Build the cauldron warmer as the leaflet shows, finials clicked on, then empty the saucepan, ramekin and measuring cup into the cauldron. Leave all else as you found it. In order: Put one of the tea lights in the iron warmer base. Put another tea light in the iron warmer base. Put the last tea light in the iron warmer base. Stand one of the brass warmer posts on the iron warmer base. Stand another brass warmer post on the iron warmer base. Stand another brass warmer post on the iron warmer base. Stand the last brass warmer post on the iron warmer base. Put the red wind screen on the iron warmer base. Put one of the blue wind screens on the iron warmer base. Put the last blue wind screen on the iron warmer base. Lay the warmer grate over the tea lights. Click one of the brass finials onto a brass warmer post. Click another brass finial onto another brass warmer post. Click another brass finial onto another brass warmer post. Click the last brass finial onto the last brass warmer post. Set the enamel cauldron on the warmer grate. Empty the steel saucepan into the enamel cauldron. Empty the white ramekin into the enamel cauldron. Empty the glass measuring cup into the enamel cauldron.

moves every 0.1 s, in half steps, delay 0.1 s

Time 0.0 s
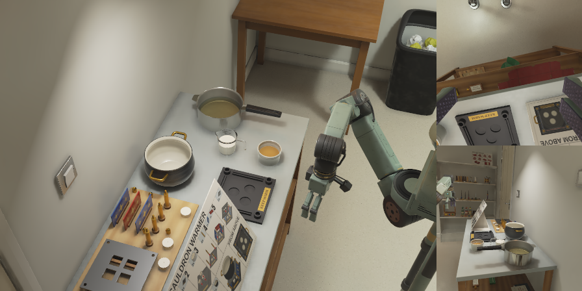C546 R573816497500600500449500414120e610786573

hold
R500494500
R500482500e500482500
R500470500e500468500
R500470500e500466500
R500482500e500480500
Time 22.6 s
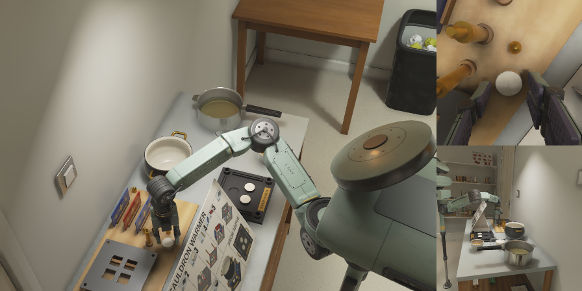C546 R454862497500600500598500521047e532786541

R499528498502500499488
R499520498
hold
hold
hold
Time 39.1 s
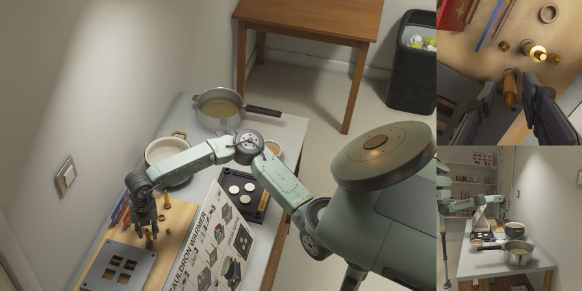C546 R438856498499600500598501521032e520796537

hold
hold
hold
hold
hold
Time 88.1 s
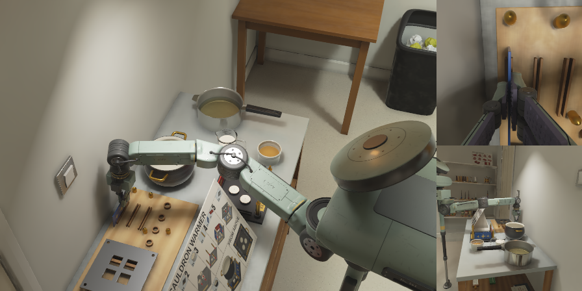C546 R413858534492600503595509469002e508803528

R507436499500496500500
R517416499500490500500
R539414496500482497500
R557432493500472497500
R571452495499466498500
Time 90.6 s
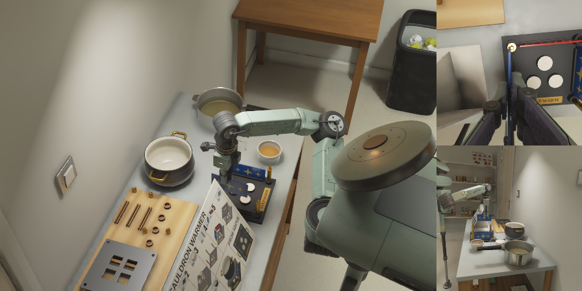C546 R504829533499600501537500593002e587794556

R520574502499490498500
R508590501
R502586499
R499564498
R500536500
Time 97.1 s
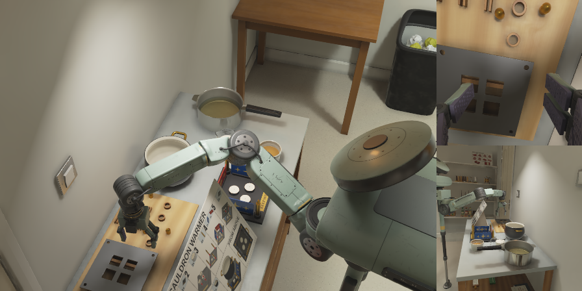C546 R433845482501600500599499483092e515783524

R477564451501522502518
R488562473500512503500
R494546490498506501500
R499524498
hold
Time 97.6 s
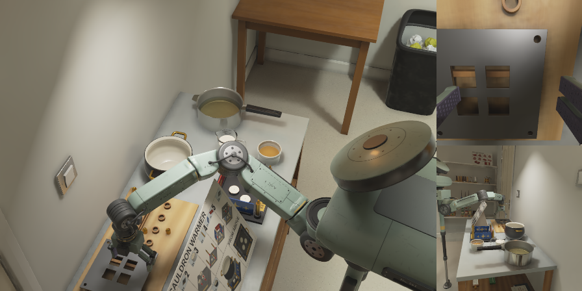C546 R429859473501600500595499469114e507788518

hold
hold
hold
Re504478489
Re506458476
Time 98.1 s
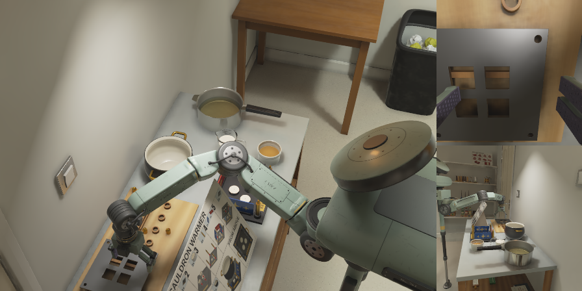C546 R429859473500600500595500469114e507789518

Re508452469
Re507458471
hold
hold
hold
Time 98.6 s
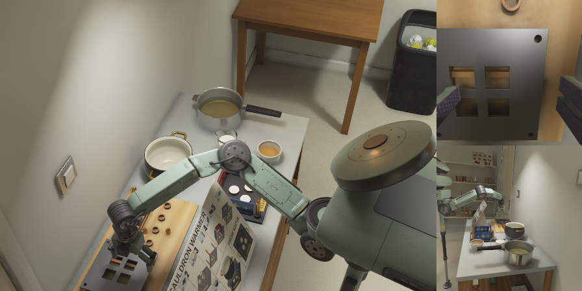C546 R429859473500600500595500469114e508779512

R500504500
R500514500
R501528502
R501540502
R500542500
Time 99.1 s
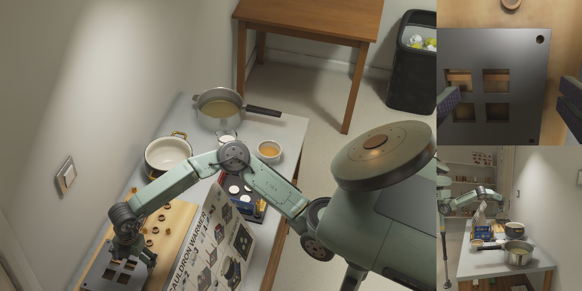C546 R429863473500600500595500469114e508780512

R500538500
R500528500501500502476
R500512500
hold
R502504499499498498500
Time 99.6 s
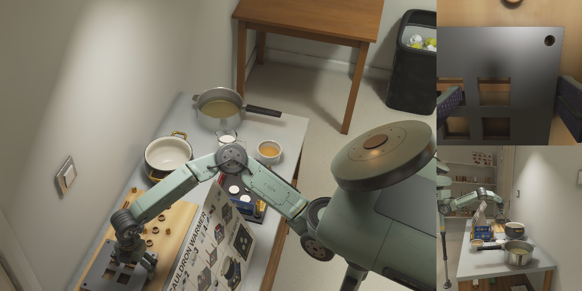C546 R429869473499600501595501469109e506783513

hold
hold
R504504499
R504492499
R504468499
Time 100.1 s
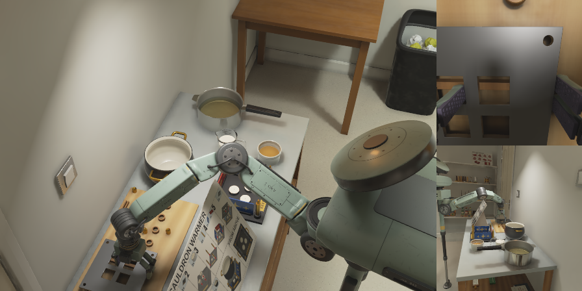C546 R429869473498600501595502469103e507783513

R503432503
R504408515498496501500
R512400539500486503500
R520418570500478503500
R526448590500472500500
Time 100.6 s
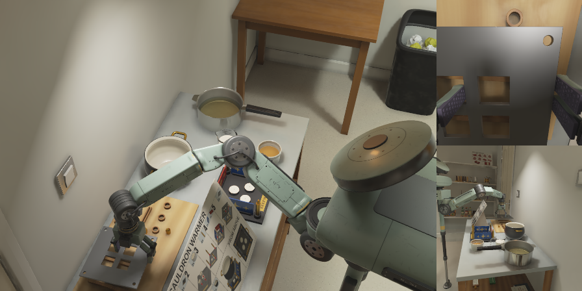C546 R431850479500600500597500477103e511777514

R532472603500468500500
R538480610501466502500
R543482607501464502500
R548484606500462500500
R553486600500462500500
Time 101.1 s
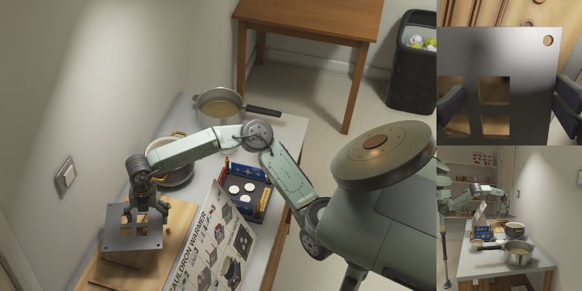C546 R440844506500600501600500508103e525774528

R558488600500462500500
R563486593498462501500
R567488585498462501500
R573490583500462500500
R579490578500462500500
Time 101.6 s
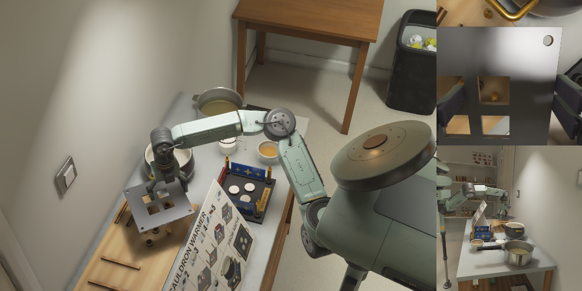C546 R456841531500600500590500543103e544775540

R582488572500462500500
R585490567500462500500
R593492563499462498500
R599494558497462500500
R602494553497462500500
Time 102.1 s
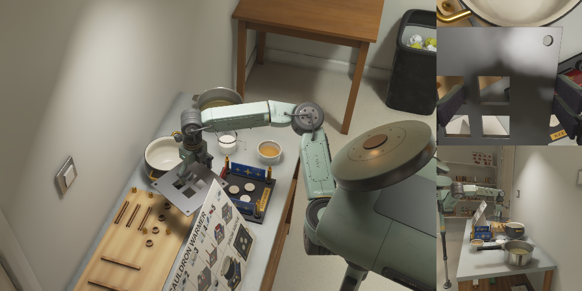C546 R479840550500600501569499572103e567776547

R605494547499462498500
R606494542499464498500e600534507
R608496535499464498500
R601504530497468500500e592540498
R581516521497476500500
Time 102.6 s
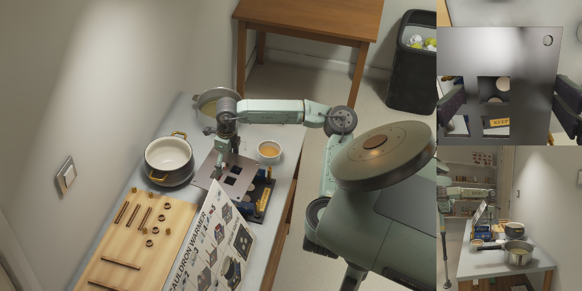C546 R507839561500600501540499592103e594782549

R553530513497484500500
R525534505499492498500
R508528501
R502512499499500498500
hold
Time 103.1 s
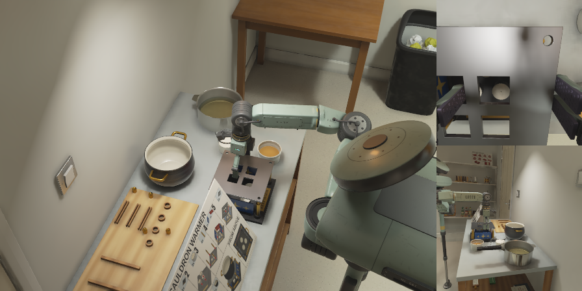C546 R516846564500600501531499595103e606788549

R499496498
hold
R500496500497500500500
R502498499496502501500
R500502497494502502500
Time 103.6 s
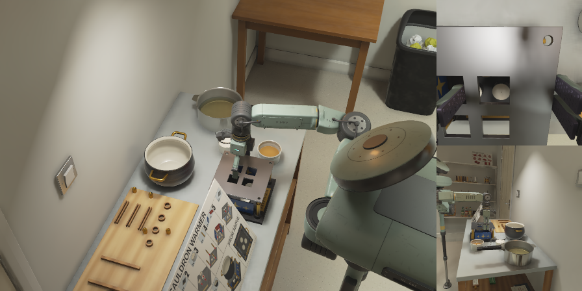C546 R516846564500600500531500595103e605789549

R499506498
R500508500
R500508500497500500500
R500508500
R499508498
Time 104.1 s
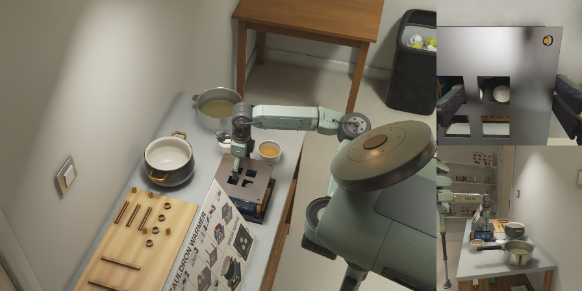C546 R516849564499600498531502595103e606790550

R499508498
R502508499
R502508499
R500506500
R500502500
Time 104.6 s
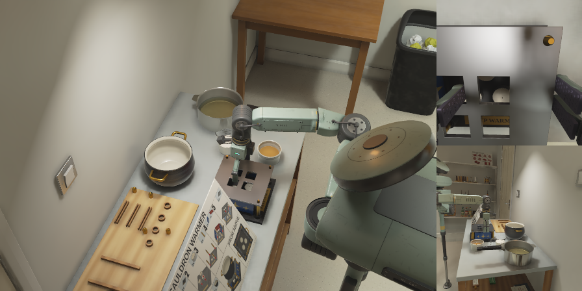C546 R516852564499600498531502595103e606792550

hold
hold
hold
R500502500500500500510
hold
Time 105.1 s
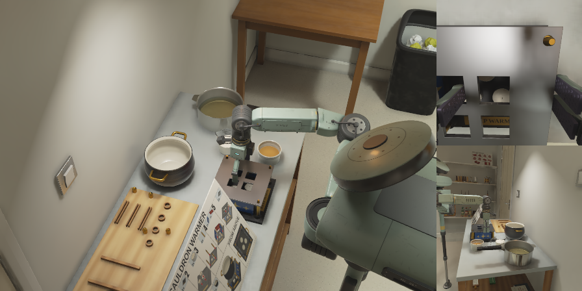C546 R516852564499600498531502595103e606792550

hold
hold
R500494500
R500480500
R495468497500498500460
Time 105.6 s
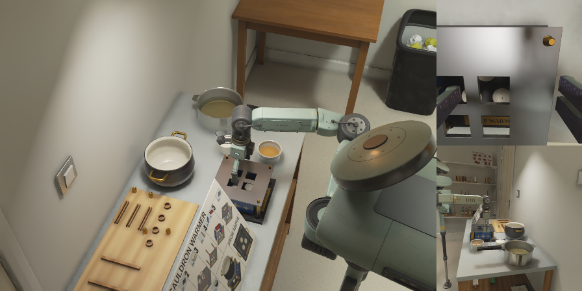C546 R516852564499600498531502595113e606792550

R483460486500496500460
R461464470500492500460
R439474452500486500460
R421482438500482500460
R412488430500480500460
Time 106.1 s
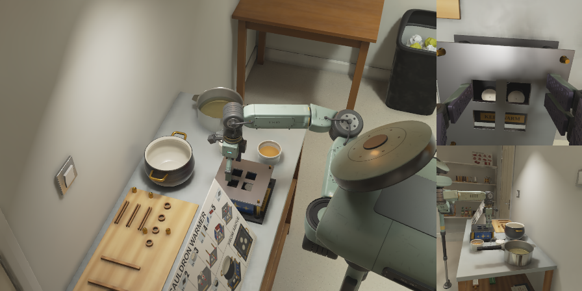C546 R507843556499600498524502597086e599788551

R412494430500480500460
R410500427500480500460
R410506427501480502468
R412512427501480502500
R415516428500480500500
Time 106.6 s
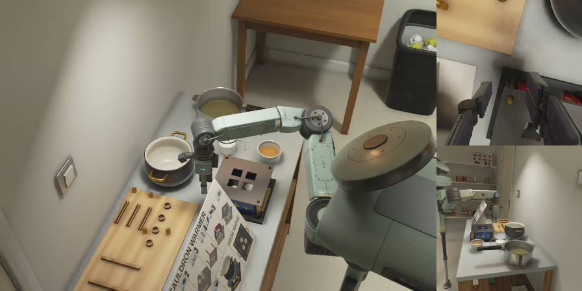C546 R483843537500600499505501600040e575785553

R417522426500480500500
R417528426501480502500
R417534426501478502500
R423536431500480503500
R434540441500484503500
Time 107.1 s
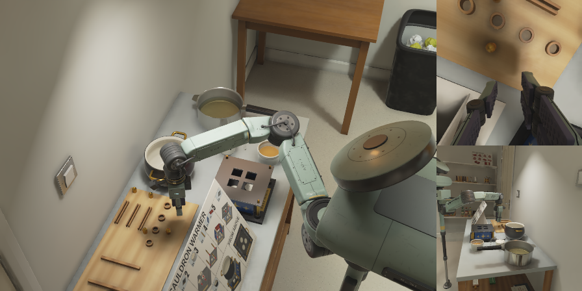C546 R461850517501600499486501599031e548788549

R454540458501488502500
R476536478
R494526492
R500512500
hold
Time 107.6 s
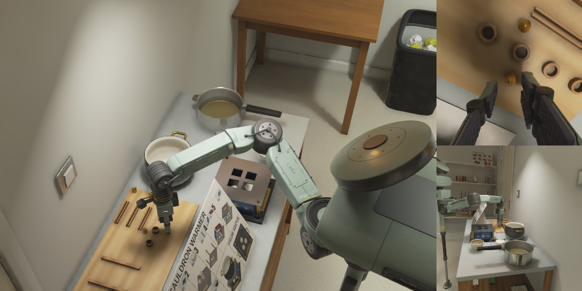C546 R453859509500600500479500598031e535793546

hold
R500502500
R501508502
R501518502
R501530502
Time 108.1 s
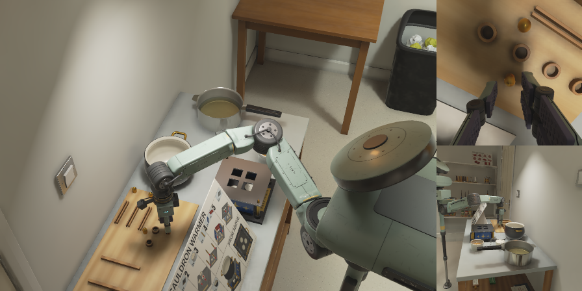C546 R453860509500600500479500598031e536793546

R501538502
R500536500
R500528500500500500469
R502514499
R500504500
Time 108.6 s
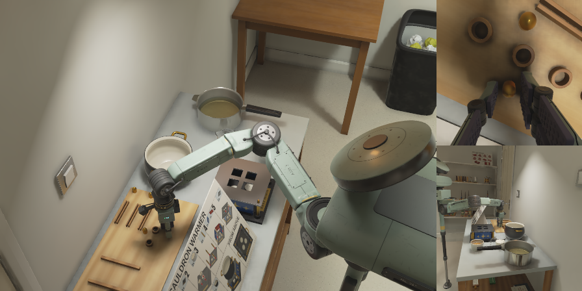C546 R454868509500600500480500598026e535797547

hold
hold
hold
R500498500
R500488500
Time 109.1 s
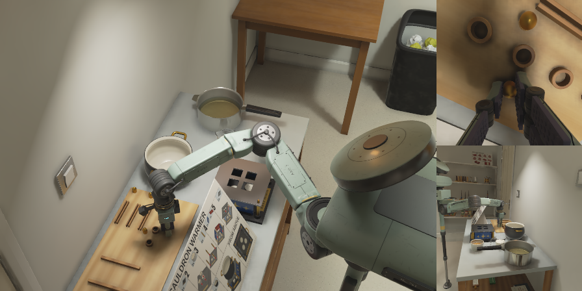C546 R453868509500600500480500598015e535797547

R501476502
R512458508500496500500
R525442518500490500500
R544434534500482500500
R562436545500476500500
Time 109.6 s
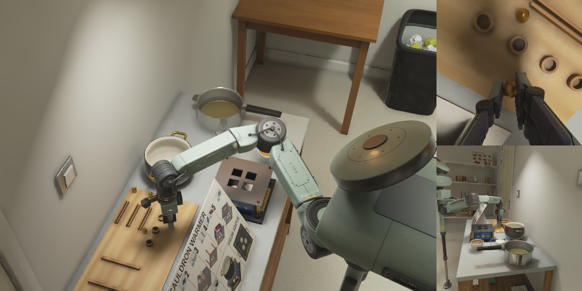C546 R457858512500600500475500597015e539793548

R571438553500472500500
R572440551499472498500
R571440550500472497500
R571438553500472497500
R569446551499472498500
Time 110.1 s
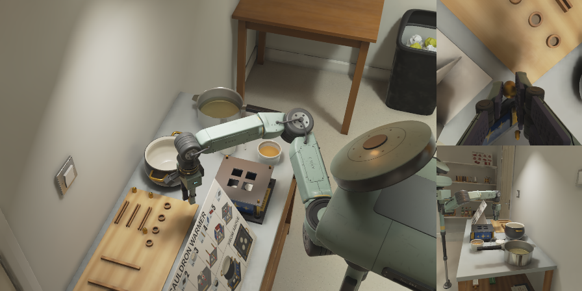C546 R475841526499600500451500587015e560788553

R569456551499474498500
R563482546502476499500
R556506542502480499500
R535522526500488497500
R515524511499494498500
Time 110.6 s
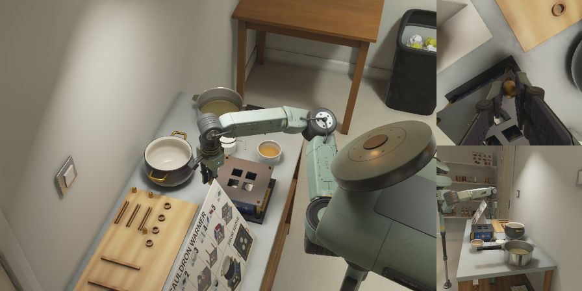C546 R492836538499600500434500575015e578789555

R504518502
hold
hold
hold
R499504498
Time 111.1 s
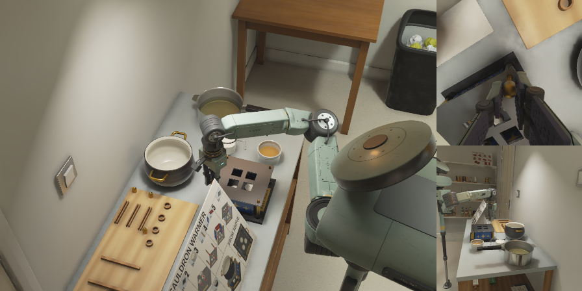C546 R493839539500600499433500574015e580792556

R499514498503500500500
R499522498
R500524500
R500522500
R500520500
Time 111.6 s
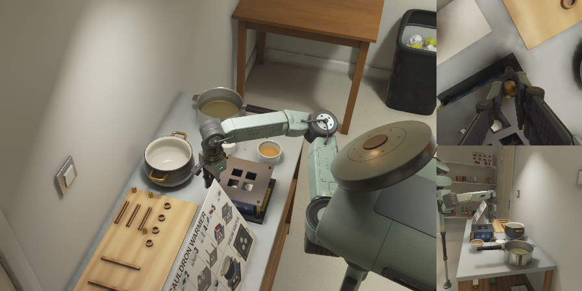C546 R493843538500600501433499574015e580793556

R502518499
R500518500
R500520500
R500520500
R500524500
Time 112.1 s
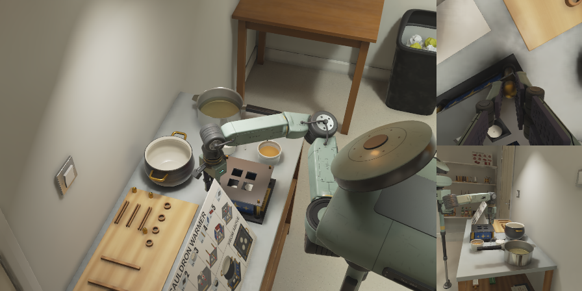C546 R493847538500600501433499574015e580795557

R498524501
R500520500
R500510500
R501504502
R500502503
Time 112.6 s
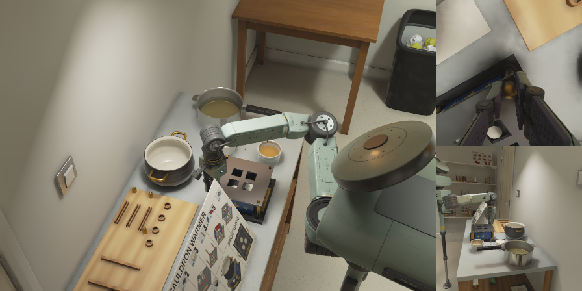C546 R493847538500600501433499574015e581795557

hold
R500502500
hold
R500502500500500500513
hold
